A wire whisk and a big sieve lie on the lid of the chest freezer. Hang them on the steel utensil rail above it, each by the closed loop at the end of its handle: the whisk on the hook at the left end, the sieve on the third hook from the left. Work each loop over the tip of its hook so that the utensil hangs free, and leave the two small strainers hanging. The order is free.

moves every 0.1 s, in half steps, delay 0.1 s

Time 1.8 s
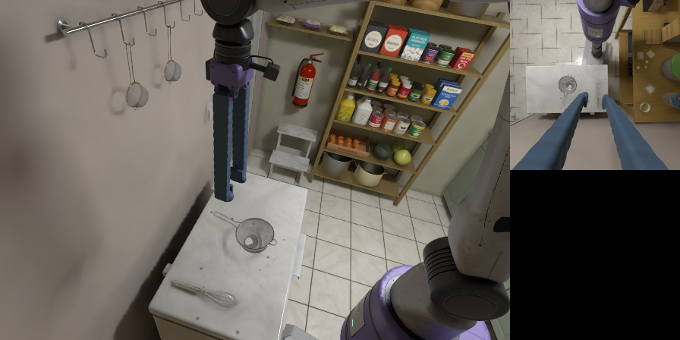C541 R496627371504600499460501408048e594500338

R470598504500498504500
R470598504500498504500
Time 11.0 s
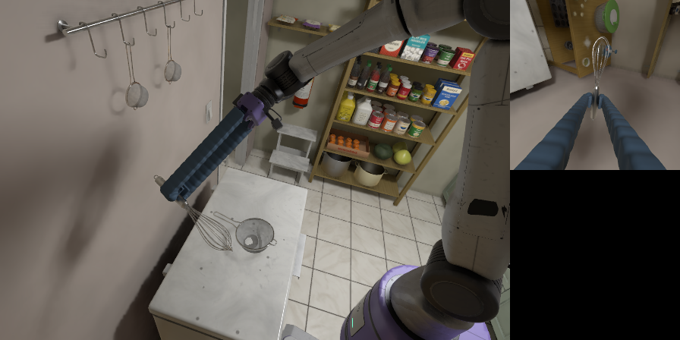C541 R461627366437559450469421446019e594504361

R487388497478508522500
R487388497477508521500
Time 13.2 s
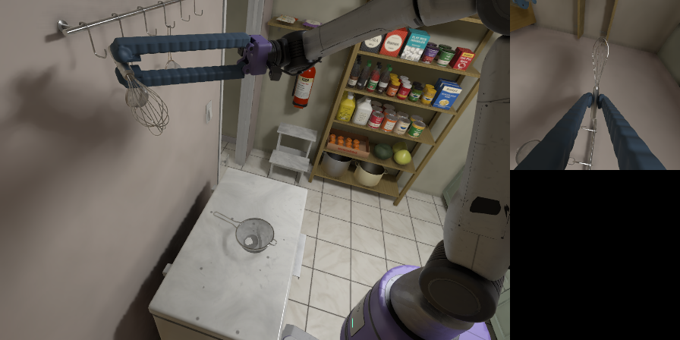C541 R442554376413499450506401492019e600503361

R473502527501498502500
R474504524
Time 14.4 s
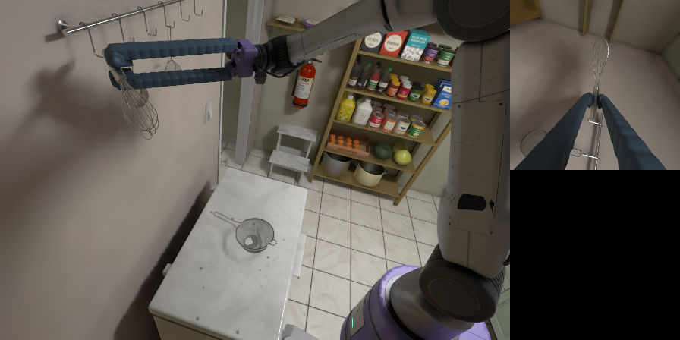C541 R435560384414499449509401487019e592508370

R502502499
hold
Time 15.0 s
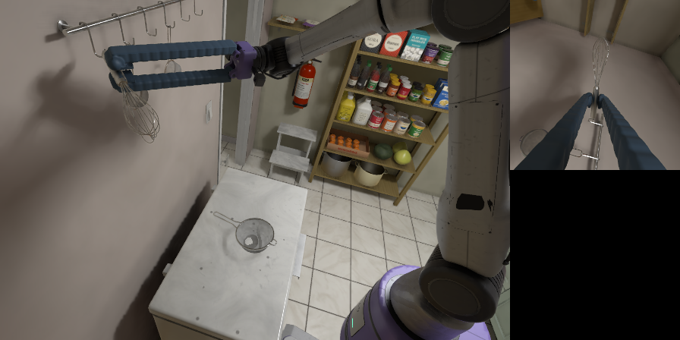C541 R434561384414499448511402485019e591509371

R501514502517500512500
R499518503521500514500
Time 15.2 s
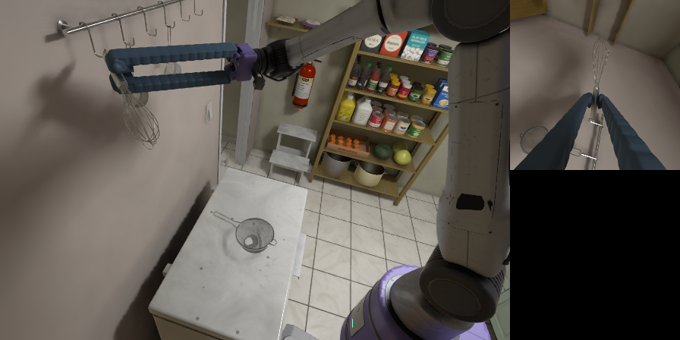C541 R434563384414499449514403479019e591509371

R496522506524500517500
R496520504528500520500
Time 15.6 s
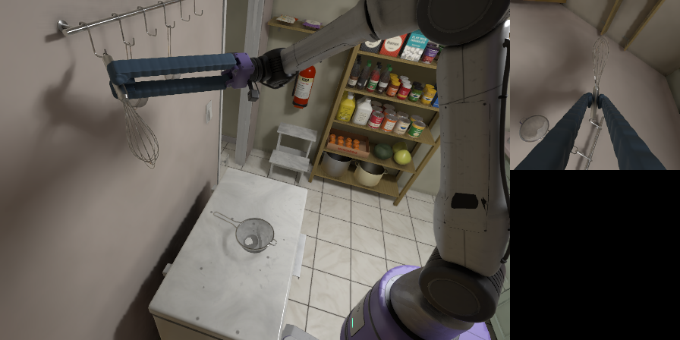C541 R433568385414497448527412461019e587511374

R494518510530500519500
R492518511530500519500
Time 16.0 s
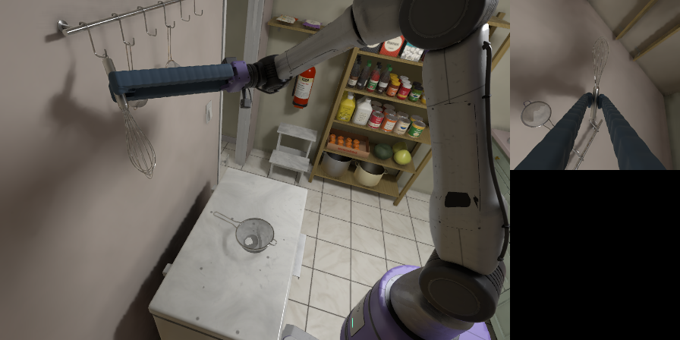C541 R431573388415496447539428443019e583515379

R489512514529500521500
R489510514529502521500
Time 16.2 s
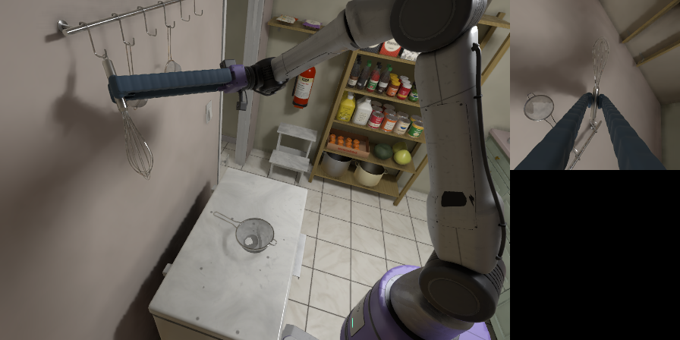C541 R430575389416495446545438435019e581517381

R488510515529502521500
R489508514529502521500
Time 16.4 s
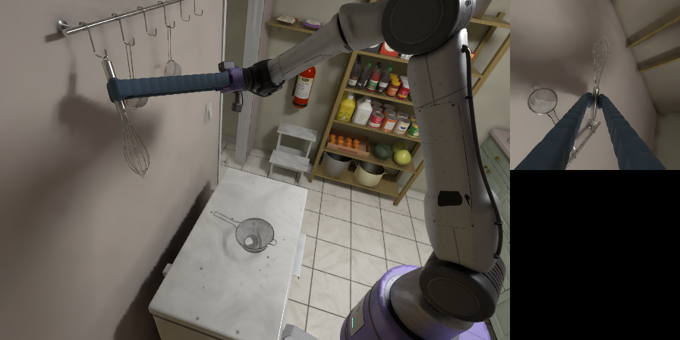C541 R428576391416494446549450429019e579519384

R488506517528502520500
R487504518528502520500
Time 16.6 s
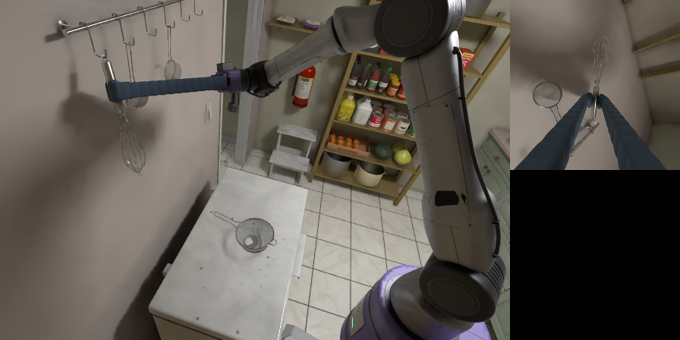C541 R427577393416494446552462424019e577521386

R485502519528502520500
R485502519528502520500
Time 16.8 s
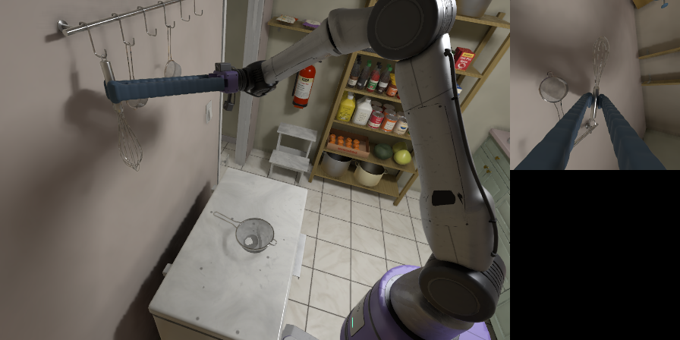C541 R425578395417494445555475420019e576523388

R486500516524502517500
R488498513521502514500
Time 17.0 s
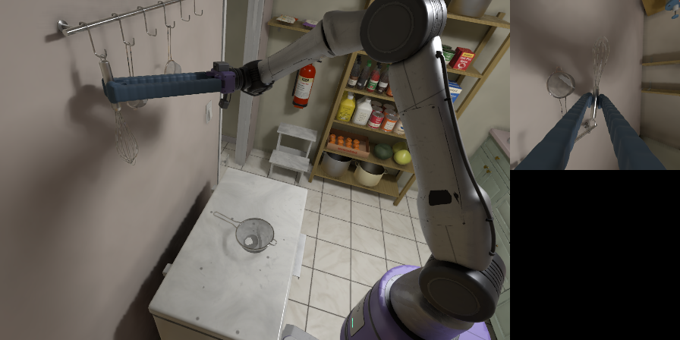C541 R423579397417494444556488418019e574526390

R494498510514502511500
R496498506508502507500
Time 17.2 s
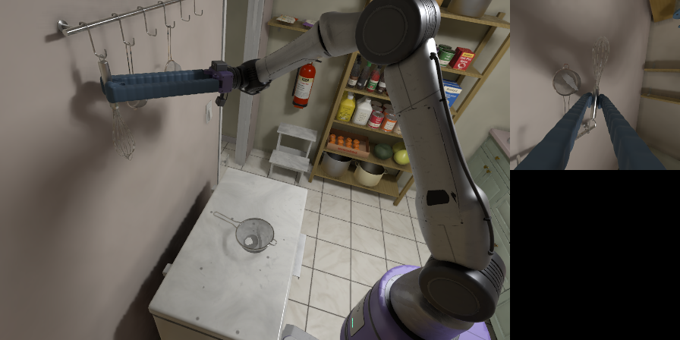C541 R421579399418494444556497418019e572527392

hold
R502498499500500500500
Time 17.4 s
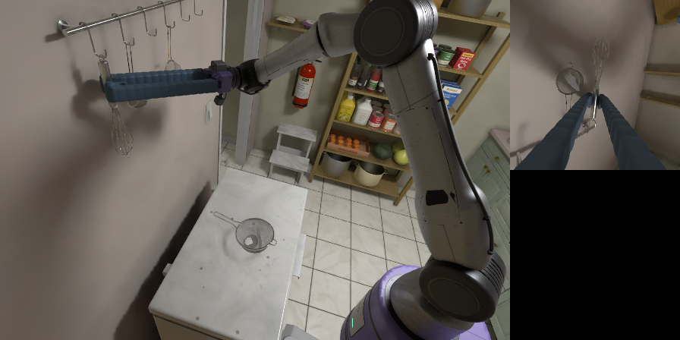C541 R421579399417493444556500417019e572528392

hold
hold
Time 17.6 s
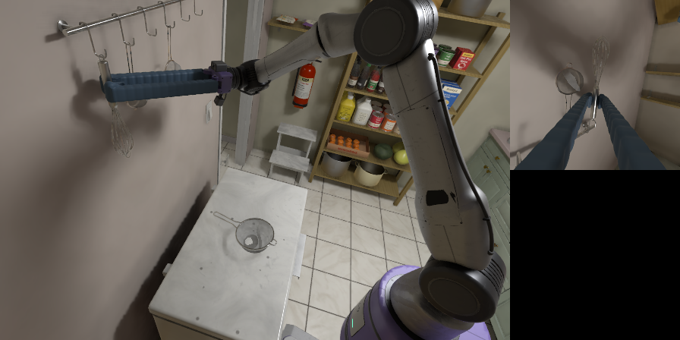C541 R421579399417494444556500417019e572528392

R502498499501500502523
hold
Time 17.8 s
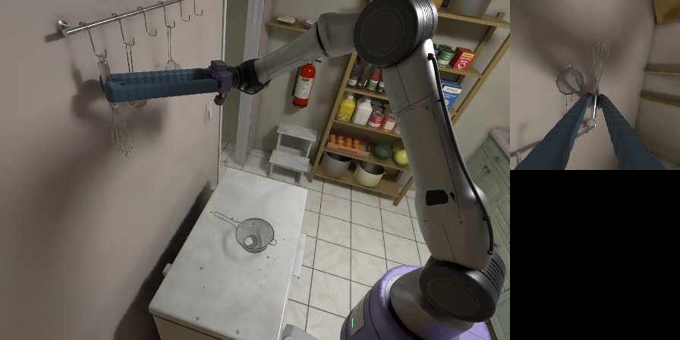C541 R421579399418494444556500417019e572528392

hold
hold
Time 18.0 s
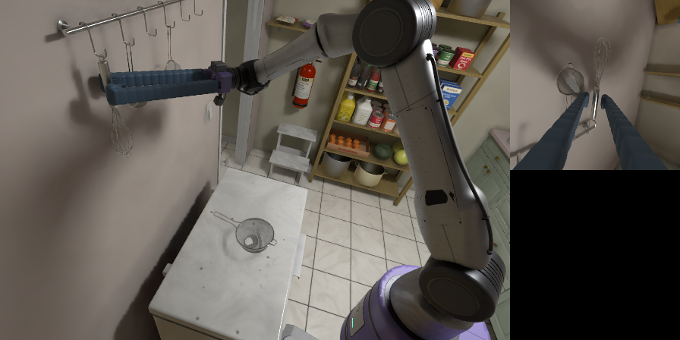C541 R421579399418493444556501417042e571528392

hold
hold
R517498512
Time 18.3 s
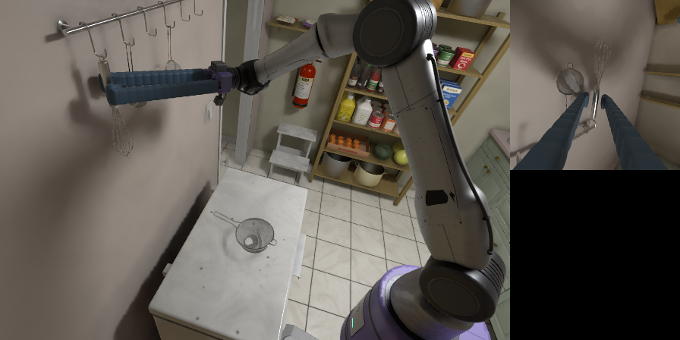C541 R421579399418493444556501417042e571528392

R536498522
R559496528
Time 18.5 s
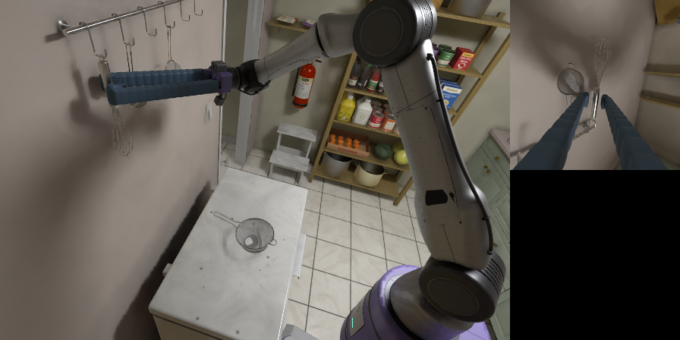C541 R422580400418493444556501417042e572528393

R579498527
R591508526500500496500
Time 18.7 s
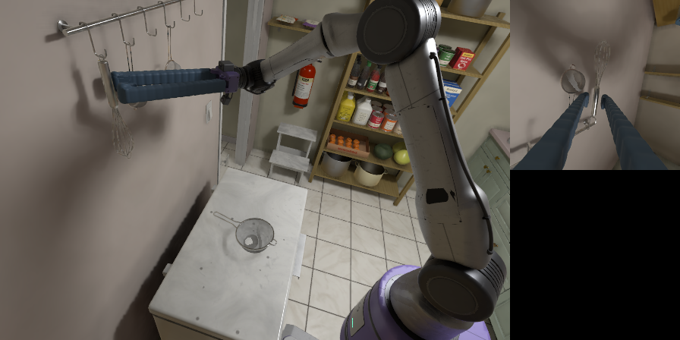C541 R428580404417493444556501417042e575527394

R595524524501502488506
R581552527502504477500
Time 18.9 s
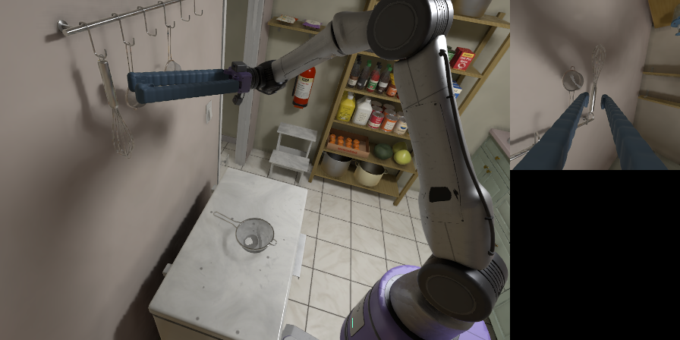C541 R437581407417494445555500417042e581525395

R560574530502506468500
R548586534502508463500
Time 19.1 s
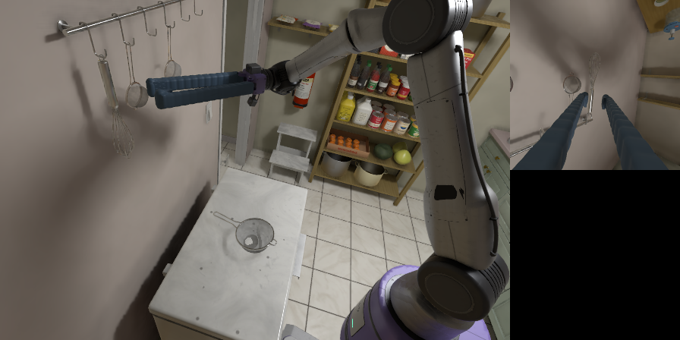C541 R447586410415500447553496415048e587522394

R541588533503510461500
R539586528503512461500
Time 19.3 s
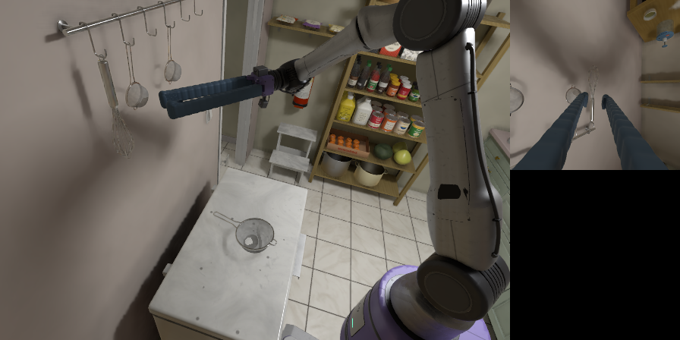C541 R452596414414511450549489413048e591519394

R537588529503512461500
R533590530503512461500
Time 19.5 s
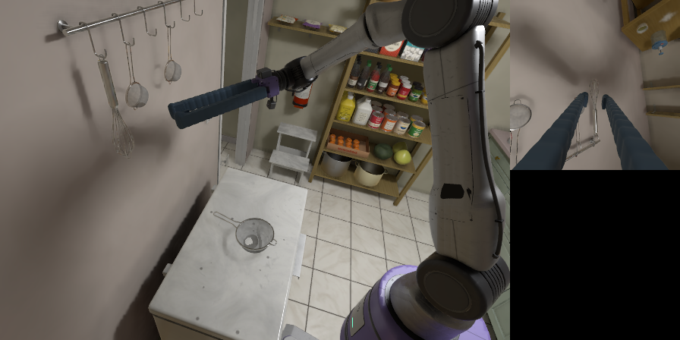C541 R457609418414526455541481411048e595517391

R531590531504512460500
R531590527505512462500
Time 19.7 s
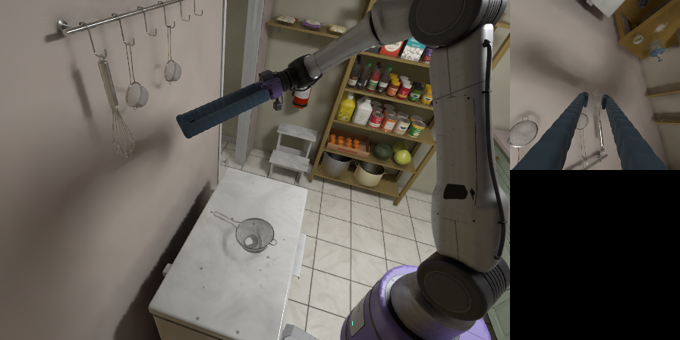C541 R460617421416535458536477409048e595516390

R533590526503514462500
R533592530503514461500
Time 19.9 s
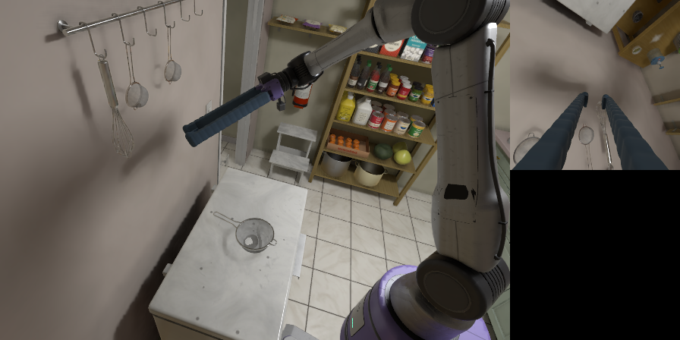C541 R463627424420547462528474408048e595515389

R533594530503514461500
R531594527503514462500
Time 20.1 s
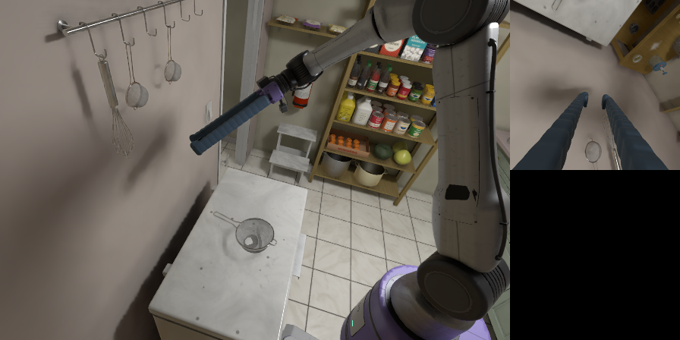C541 R467637427425557466519470406048e595515388

R533596526505516462500
R534596528505516462500
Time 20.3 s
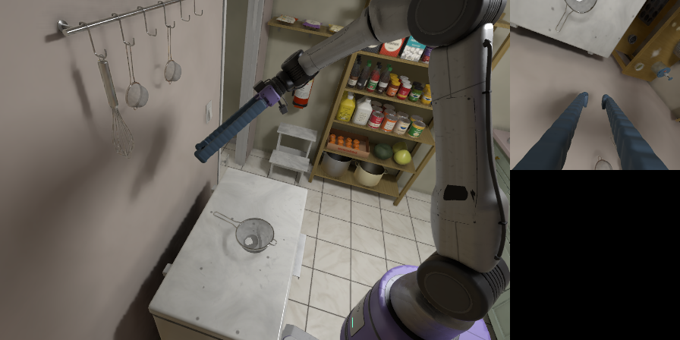C541 R470648431432567470510468406048e593516389

R536596527506516463500
R537598529506516463500
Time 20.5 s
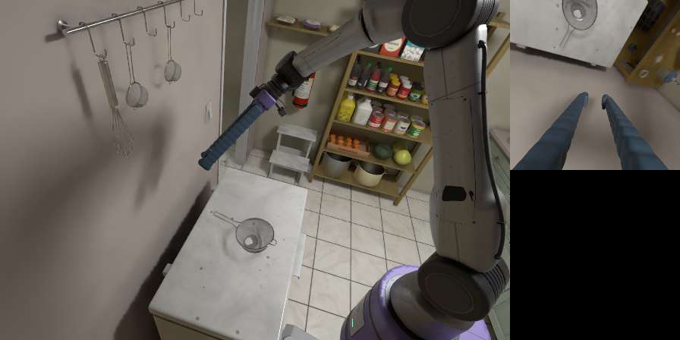C541 R474659434440576475500469405048e589517389

R536600527506516463500
R535598525504516464500
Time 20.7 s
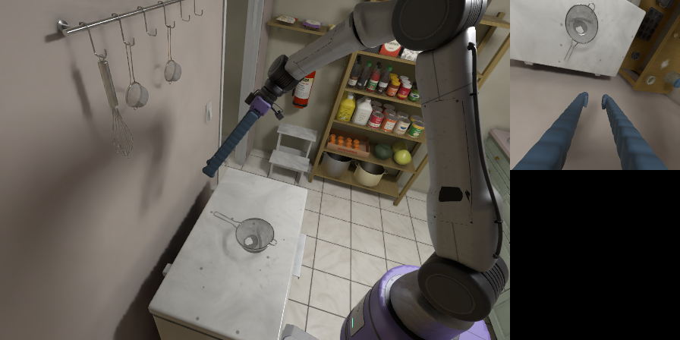C541 R478671437450584479491470405048e586519390

R535600525504516464500
R537600524507516465500
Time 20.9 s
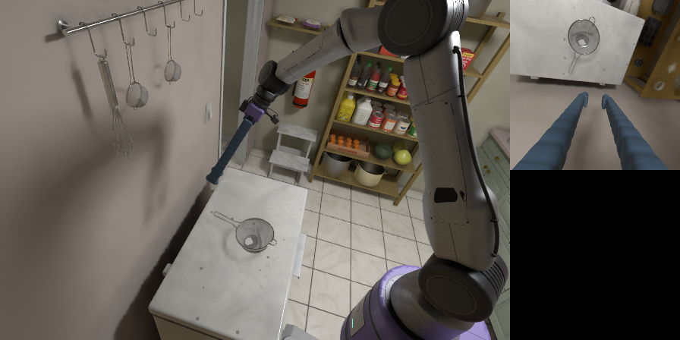C541 R481682440460590482481473405048e580523392

R537598524508516467500
R538598521506516468500
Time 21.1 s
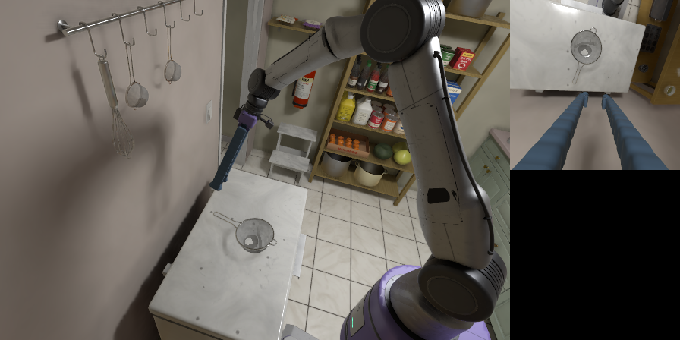C541 R485693443471595485473477406048e574528394

R538598521506516468500
R535600520507516470500
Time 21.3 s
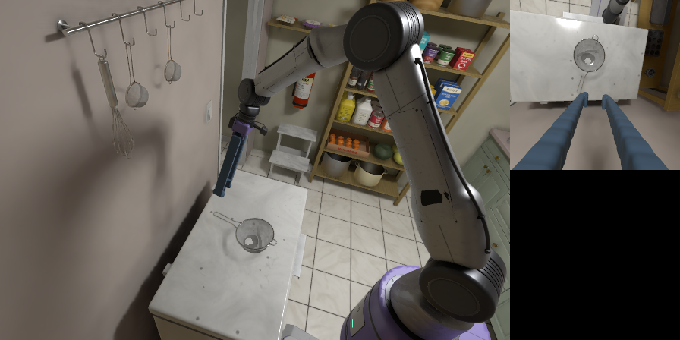C541 R489705445482598488465482408048e567534397

R533600517508516471500
R535600516509514473500
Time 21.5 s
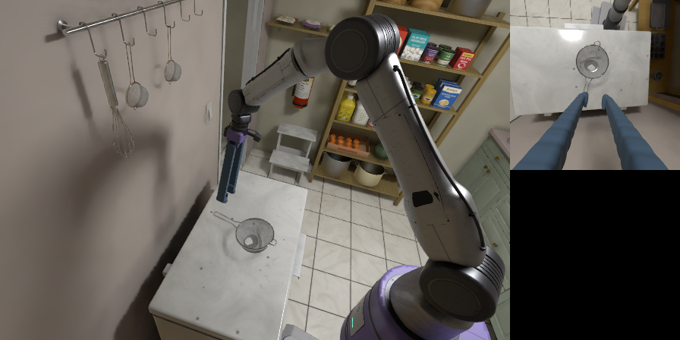C541 R493716448493599490458488410048e560542400

R531598513509512478500
R520584504507506487500
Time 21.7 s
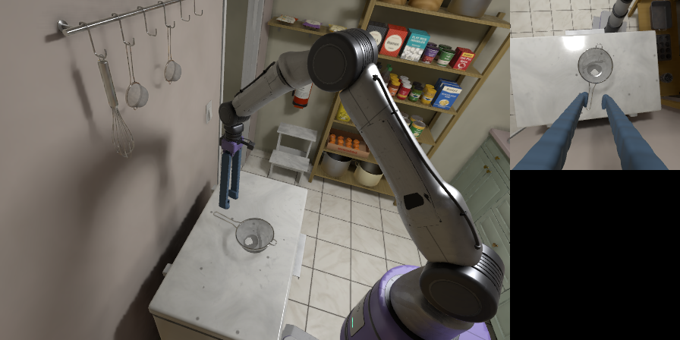C541 R496728450503600493452495412048e553550403

R514568497504502496500
R510546497
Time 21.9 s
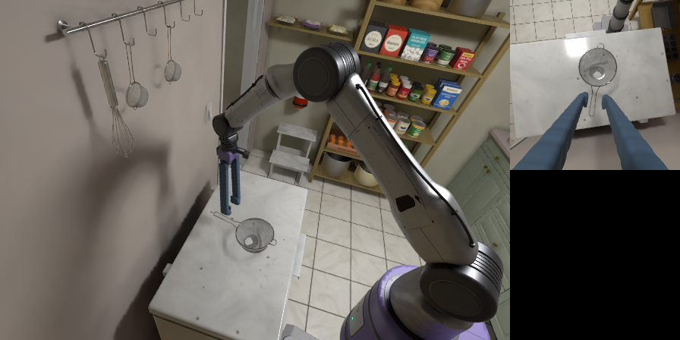C541 R498738451509599494449499414048e548557405

R504528496501500502500
R501512497
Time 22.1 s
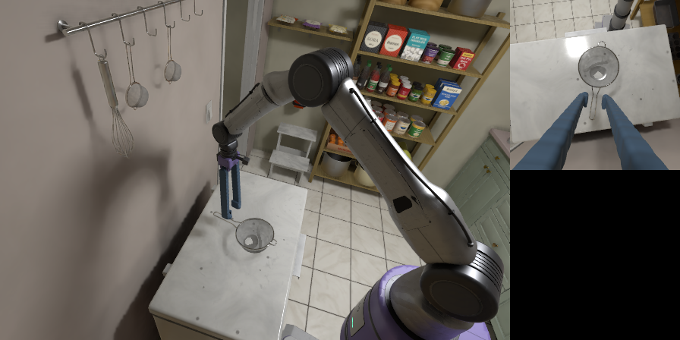C541 R499744451509599495449500414048e546561406

R502500499
hold
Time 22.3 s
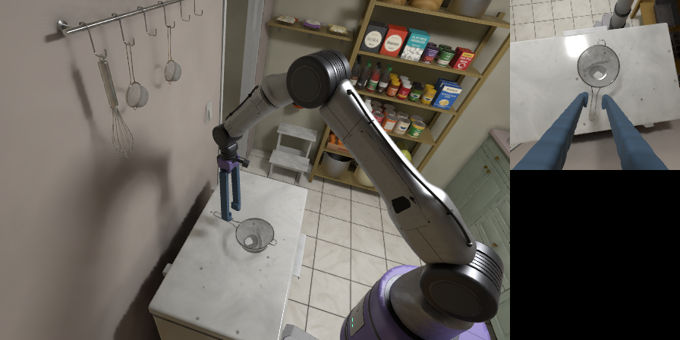C541 R499746450509599495449500414048e546562406

hold
hold
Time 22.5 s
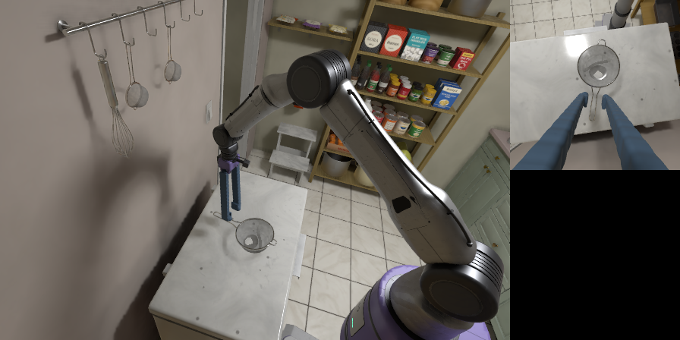C541 R499746450509599495449500414048e546562406

R502512499500500500494
R504530498
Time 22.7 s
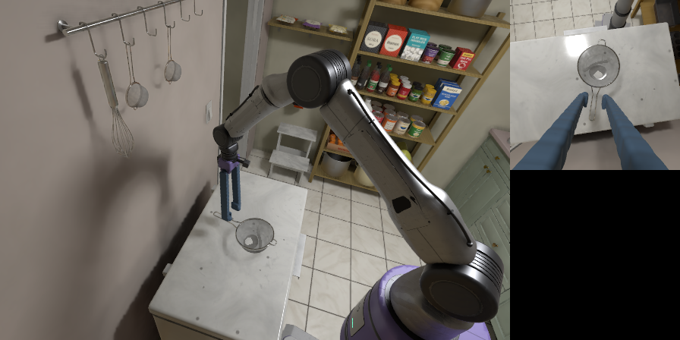C541 R499746450509600495449500414048e546562406

R504548498500502500500
R504558498
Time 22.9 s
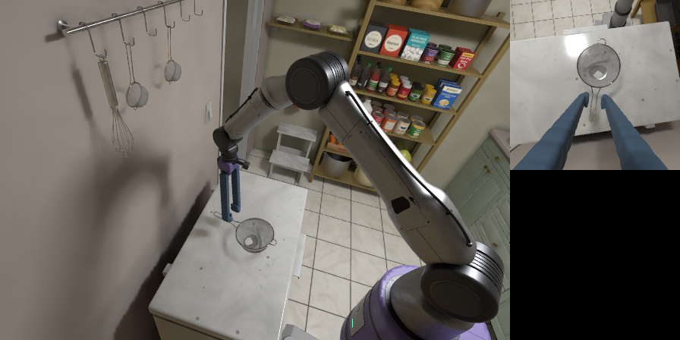C541 R500749450509599495449500414042e545564407

R505556497
R505548497
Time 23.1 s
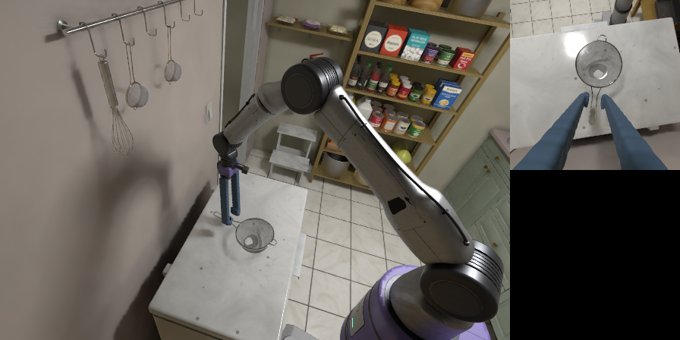C541 R500756450509599495448500414042e543569409

R505538497
R505530497
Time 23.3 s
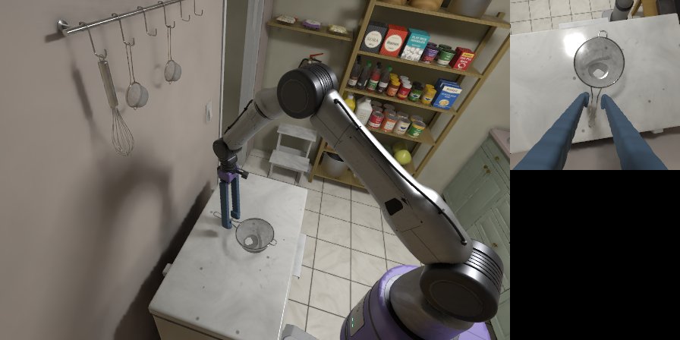C541 R500762450509599495448500414042e541572411

R502518499
R504508498
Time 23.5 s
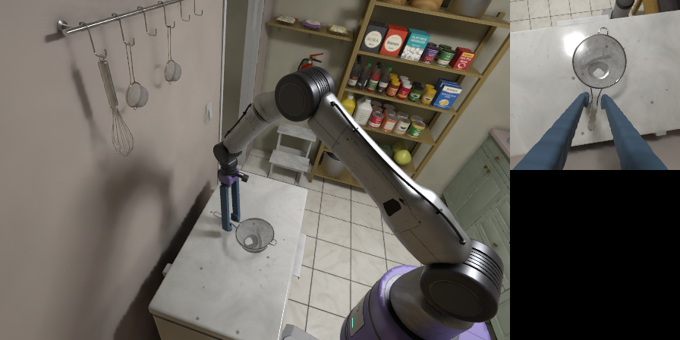C541 R500766450509599495448500414042e541575411

hold
R502498499
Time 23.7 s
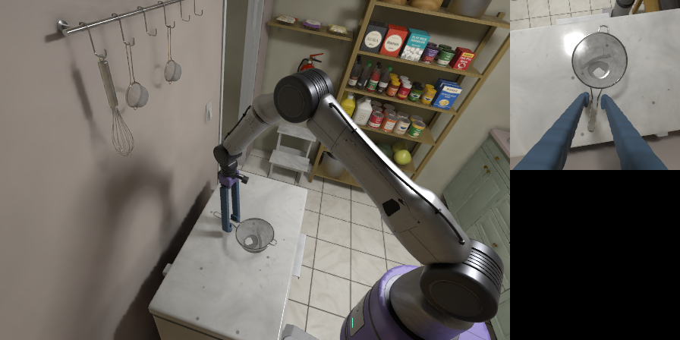C541 R501767450509599495448500414042e540576412

hold
R502498499500500500460
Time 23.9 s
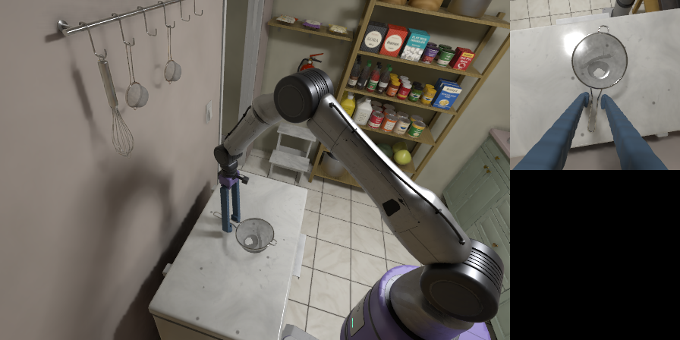C541 R501767450509599495448500414042e540576412

R502496499500500500460
R502496499501500502463
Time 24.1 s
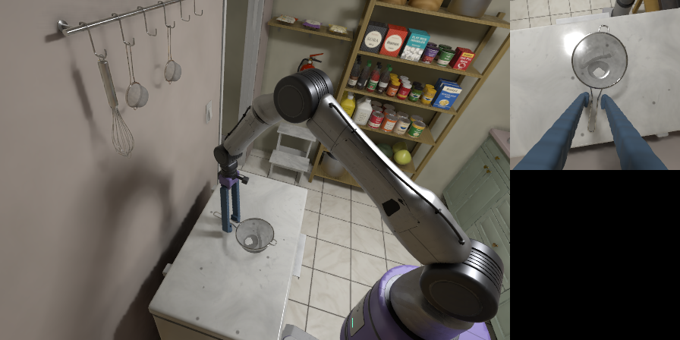C541 R501768450509599495448500414037e540576412

hold
hold
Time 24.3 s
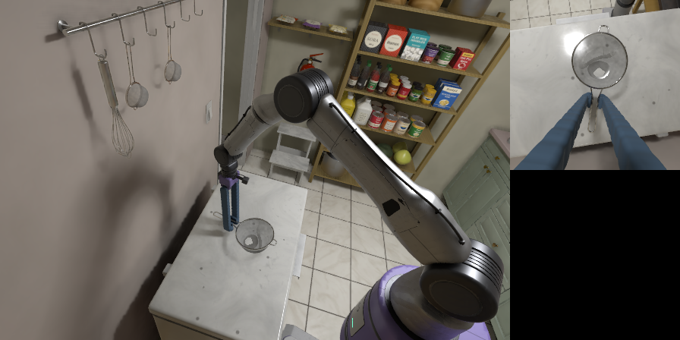C541 R501767450508600495448500414021e541575412

hold
hold
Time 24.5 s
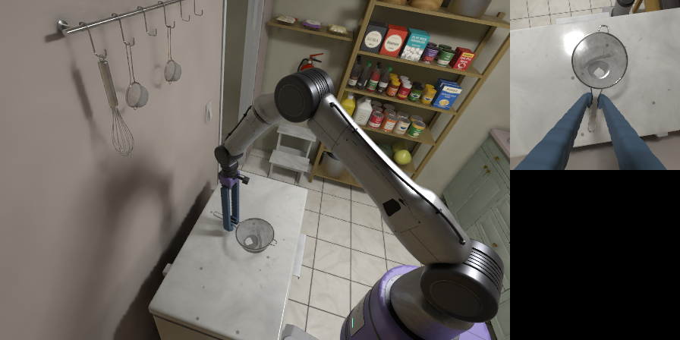C541 R501767450508600495448500414021e541575412

R502482499
R502466499
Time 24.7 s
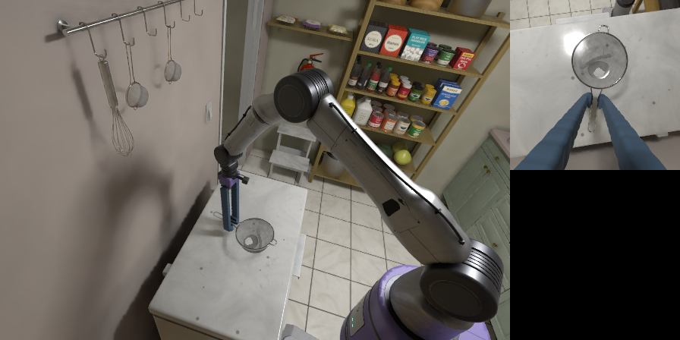C541 R501768450509599495448500414021e540576412

R502454499
R502452499498500496500
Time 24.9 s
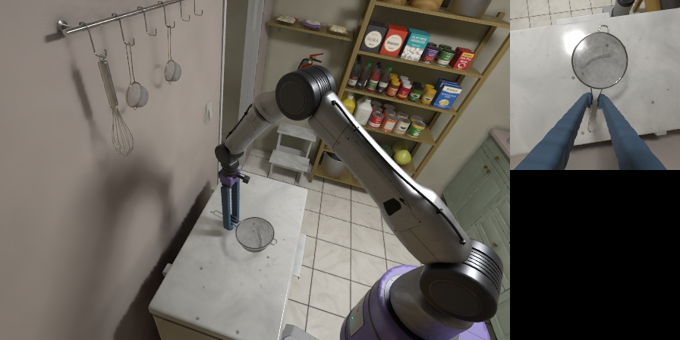C541 R501765450507600496448500414021e542572411

R502460499
R502470499
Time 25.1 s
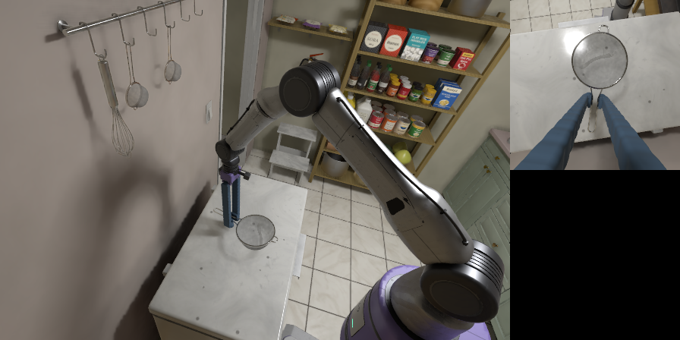C541 R501760450508600496448500414021e543569410

R500482500
hold
